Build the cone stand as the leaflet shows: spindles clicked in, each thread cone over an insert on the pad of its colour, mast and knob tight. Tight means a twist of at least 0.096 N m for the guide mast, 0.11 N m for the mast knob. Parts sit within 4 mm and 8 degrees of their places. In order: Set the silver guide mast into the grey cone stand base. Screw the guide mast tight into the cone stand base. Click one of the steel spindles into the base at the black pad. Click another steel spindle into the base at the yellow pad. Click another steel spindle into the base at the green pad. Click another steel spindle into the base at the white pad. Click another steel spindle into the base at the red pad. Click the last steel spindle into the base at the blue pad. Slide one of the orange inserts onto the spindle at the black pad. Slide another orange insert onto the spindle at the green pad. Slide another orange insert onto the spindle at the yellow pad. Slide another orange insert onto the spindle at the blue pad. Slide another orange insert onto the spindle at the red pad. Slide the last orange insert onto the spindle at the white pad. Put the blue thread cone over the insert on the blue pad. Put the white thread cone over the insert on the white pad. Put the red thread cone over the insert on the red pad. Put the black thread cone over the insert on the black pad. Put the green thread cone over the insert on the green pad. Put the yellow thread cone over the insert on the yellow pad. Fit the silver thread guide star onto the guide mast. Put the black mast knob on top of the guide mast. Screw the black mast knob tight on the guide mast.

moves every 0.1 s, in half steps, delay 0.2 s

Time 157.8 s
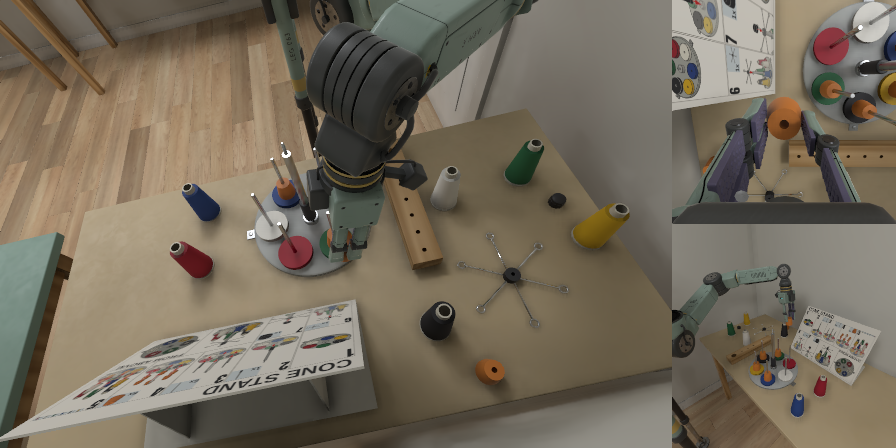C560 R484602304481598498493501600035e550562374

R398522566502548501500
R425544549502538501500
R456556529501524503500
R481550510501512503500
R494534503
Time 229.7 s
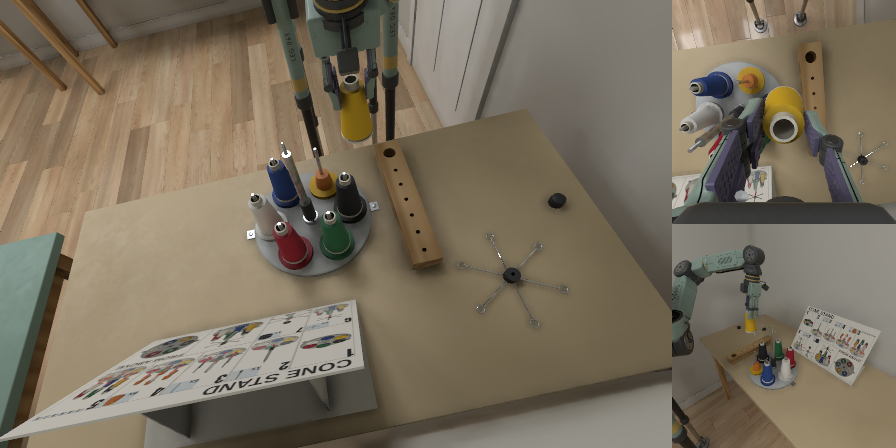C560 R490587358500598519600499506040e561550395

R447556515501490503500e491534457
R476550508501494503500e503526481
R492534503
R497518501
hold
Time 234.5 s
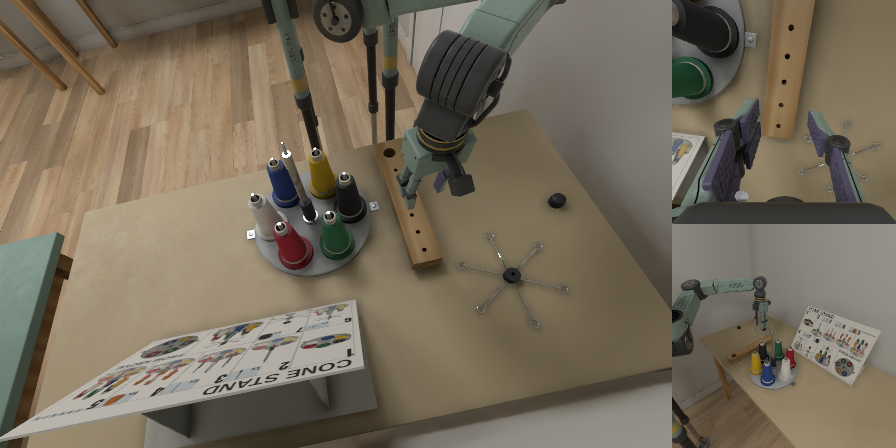C560 R529624327497600509595501530047e575573400

R597544431493490496500
R597544431493490496500
R596544433493490496500
R586540439493492496500
R572534449493494496500
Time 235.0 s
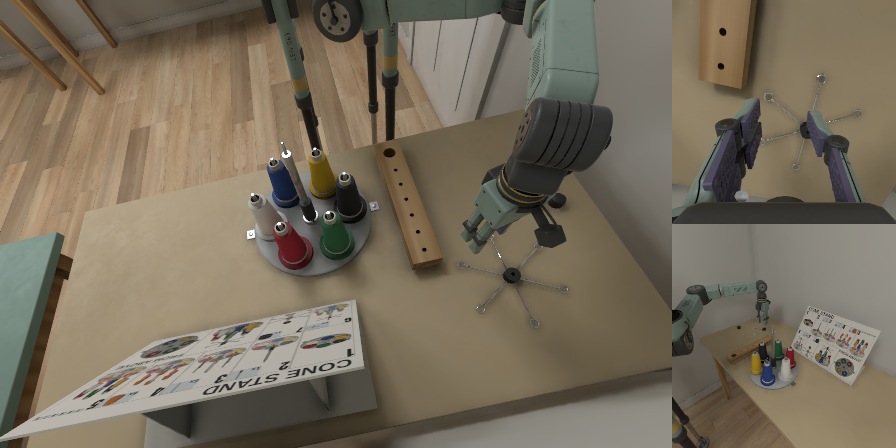C560 R554636309498600504592501538047e574580395

R549524462495496497500
R526514480
hold
hold
hold
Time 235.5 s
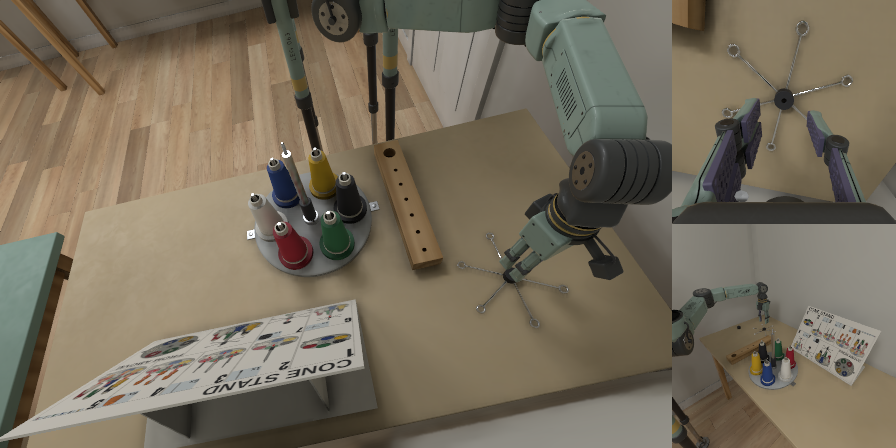C560 R566641301499600501591501541047e572584391

R498522499
R498544499
R500558500
R500556500
R499548502
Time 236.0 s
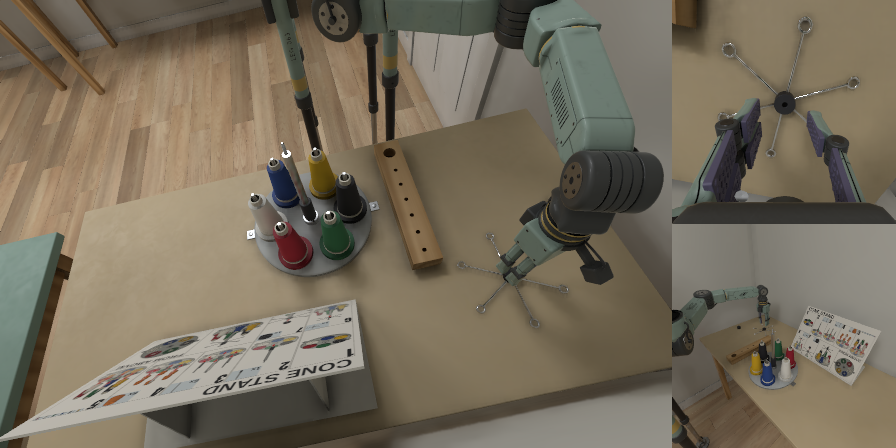C560 R566648301499600500591500541047e573587391

R500540500
R500522500
hold
hold
R500498500500500500460
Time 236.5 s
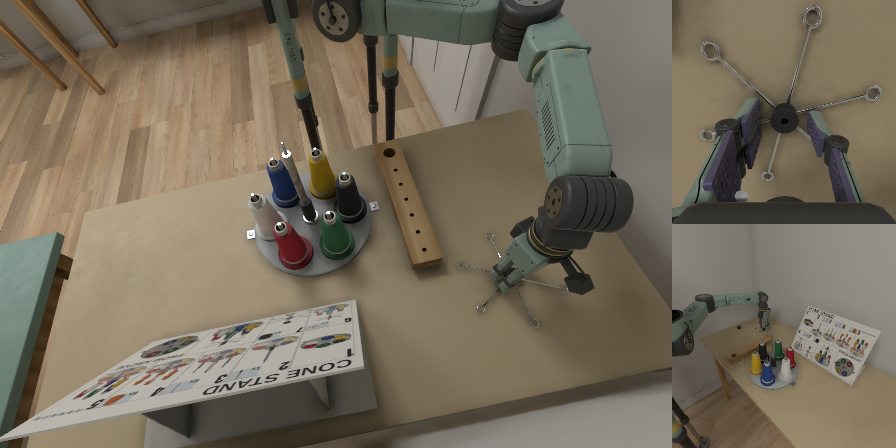C560 R565657301499600500591500541047e573591391

R500500500500500500460
R500500500500500500460
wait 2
R500500500500500500460
R500500500500500500465
hold
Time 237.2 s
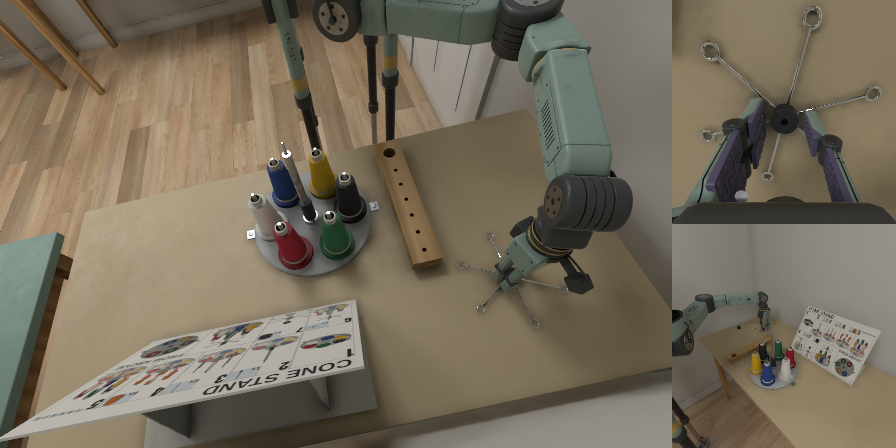C560 R566657301499600500591500541031e573591391

hold
hold
hold
hold
R500486500
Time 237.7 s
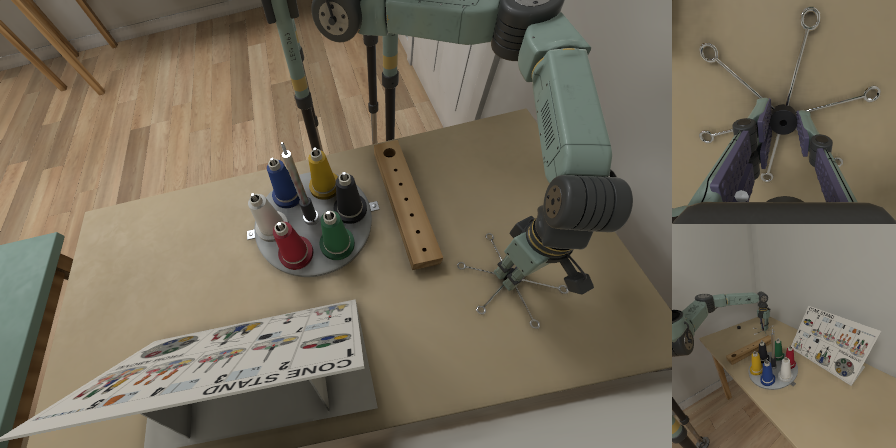C560 R566657301500600500591500541025e573591391

R498466499
R487438502500502500500
R473418508500504500500
R452408518500508500500
R431406525500510500500
R414408532500514500500
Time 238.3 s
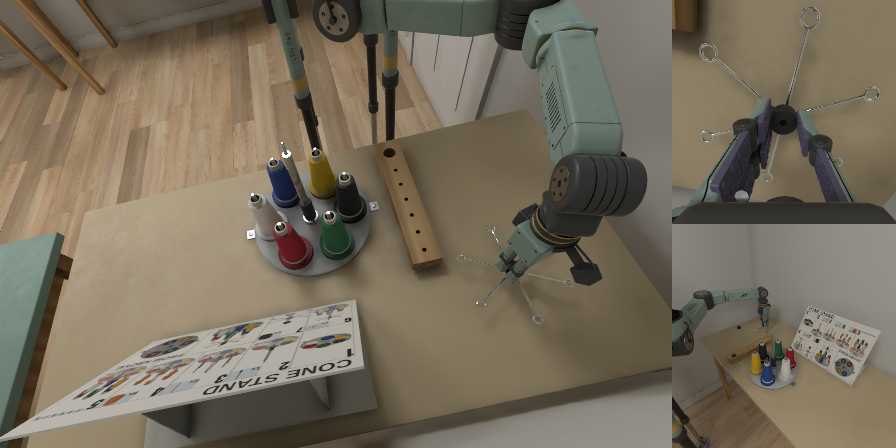C560 R562643302500600500592500539025e573583393

R408416533502514501500e493460505
R405420536502514501500e489464499
R405424536502514501500
R404422538502514501500
R403420539502514501500
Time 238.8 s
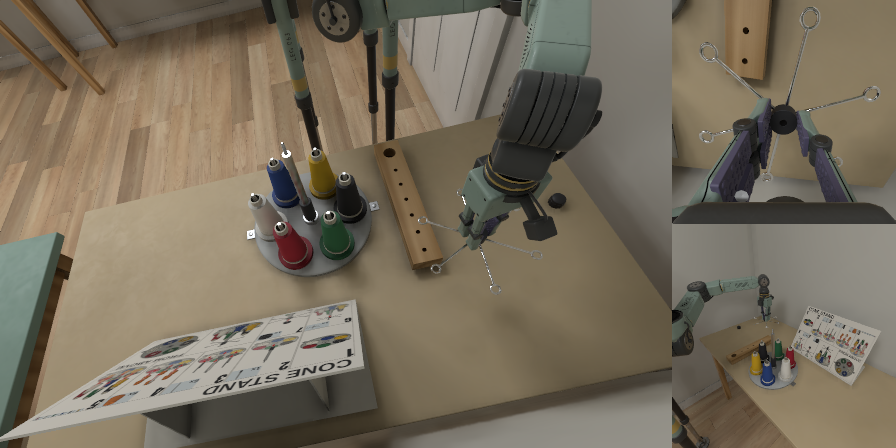C560 R539620311500600499596500528025e571571394

R403420539502514501500
R405422539502514501500
R405422539501514503500
R403420539501514503500
R402424541502514501500
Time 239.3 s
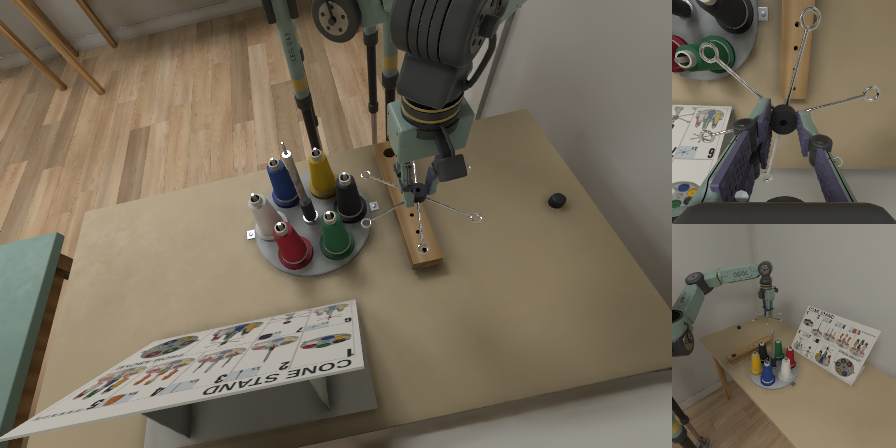C560 R514599321500600500599500515025e565559392

R398428544500514500500
R397438546500514500500
R394450548502516501500e453482460
R391476549502518501500e455504447
R396502547502518501500e457504453
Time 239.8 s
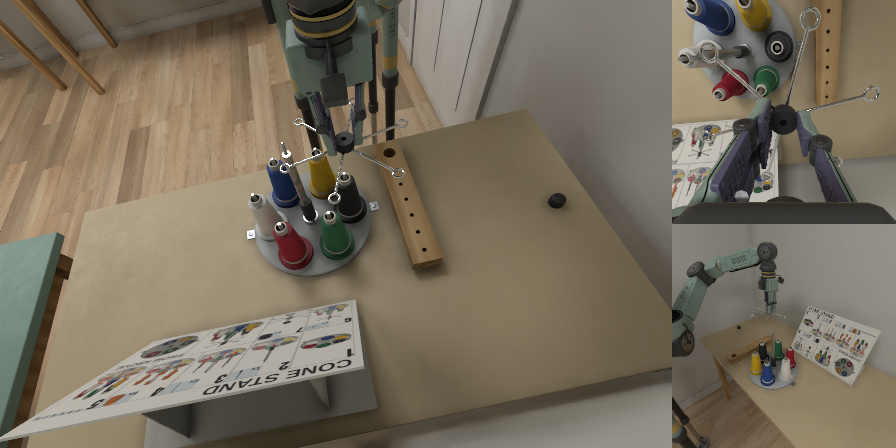C560 R487581333501600500600499503025e553548385

R420530537502514501500
R449546525501508503500
R477548510
R495536502499502502500
R500518500
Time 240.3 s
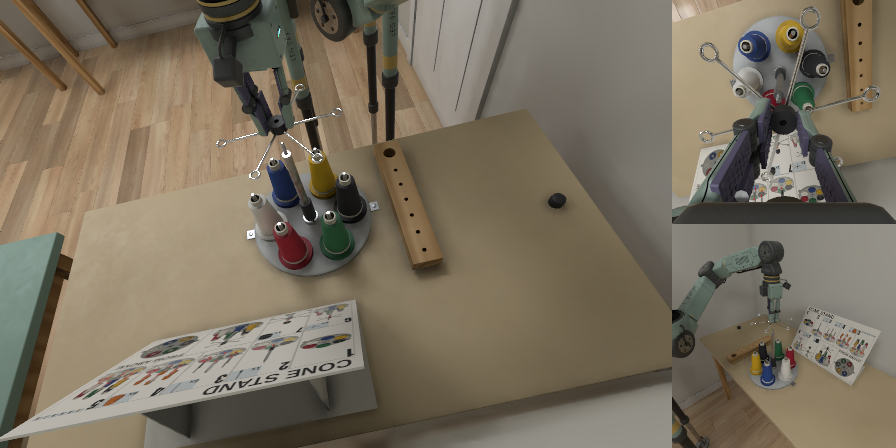C560 R467586343500600500600500490025e546550377

R502504501500500500500
hold
hold
R500502500500498500500
R500504500
R502504501
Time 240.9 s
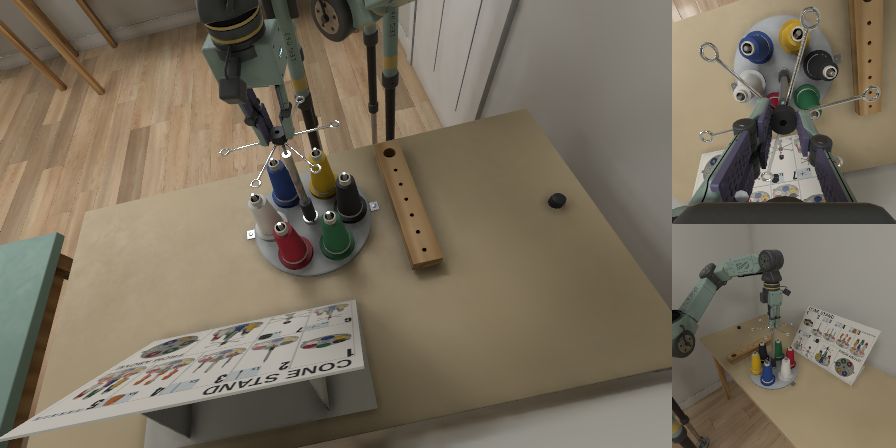C560 R466589343500600500599500490025e547551377

R500506500
R500508500
R500510500
R500512500
R500512500
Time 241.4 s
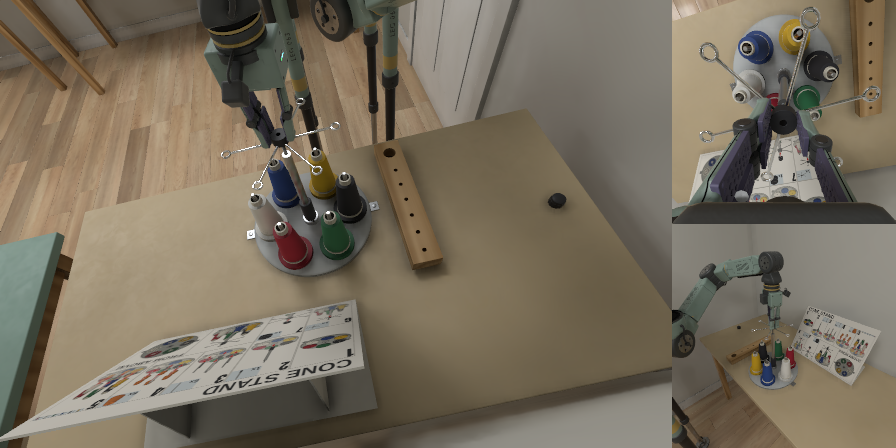C560 R467591343500600500600500491025e547552377

hold
R500502500
hold
hold
R500512500
R500526500
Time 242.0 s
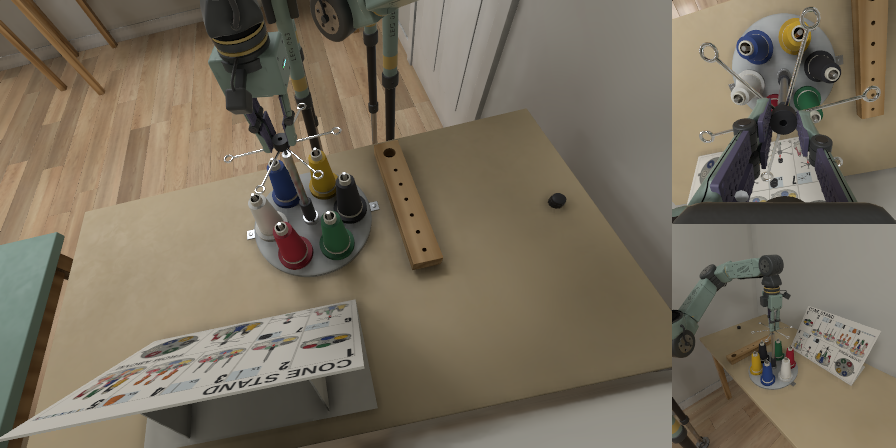C560 R466593343500600500600500491025e548553377

R500528500
R500520500
R500510500
hold
R500500500
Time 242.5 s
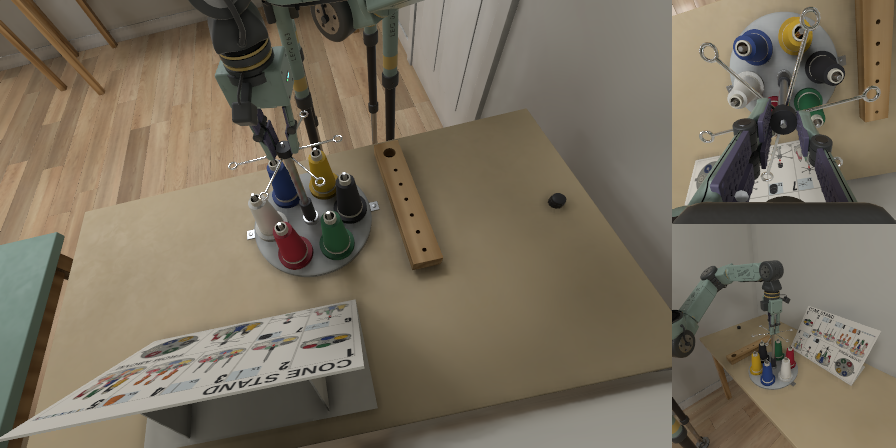C560 R466598343500600500600500491025e549555376

hold
R500500500500500500515
hold
hold
hold
hold
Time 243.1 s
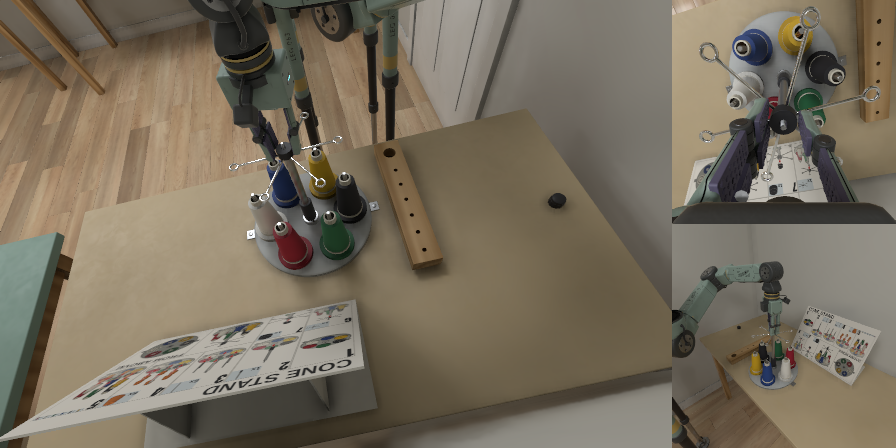C560 R466598343500600500600500491037e549555376

hold
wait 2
R500482500
R503460499
R518444500498496499500
R541440499498490499500
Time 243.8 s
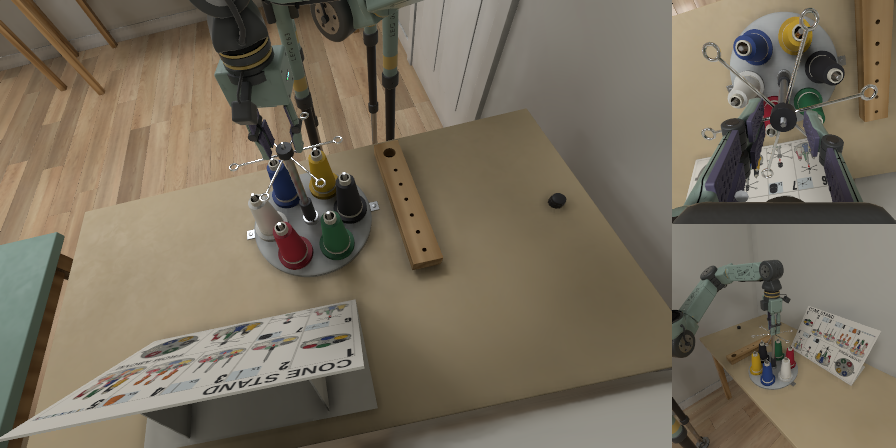C560 R467594343500600500600500491040e548553377

R576454497500484500500
R607476495502480501500e560516554
R624500495502478501500e572532560
R631518496501478498503e572538565
R627532499501480498500
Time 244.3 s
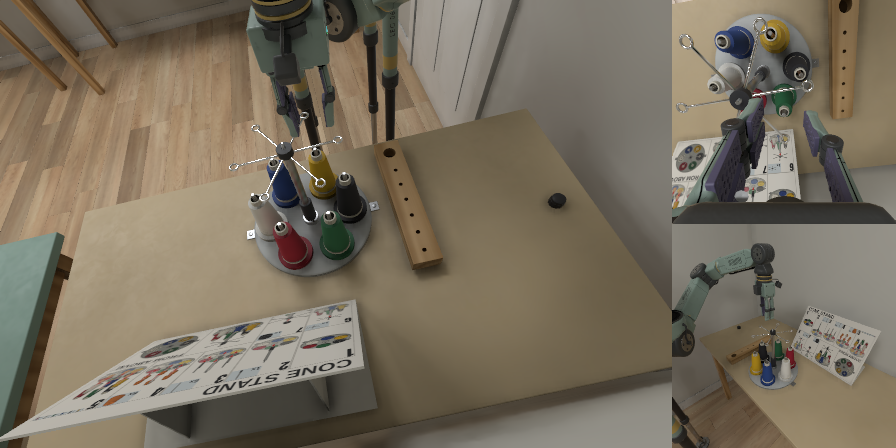C560 R488585342499600500600501505040e560554389

R624542497503480499503
R619550497503482499500e551534572
R616558498501484498500e540516579
R615562499501484498500
R614564501501482498500
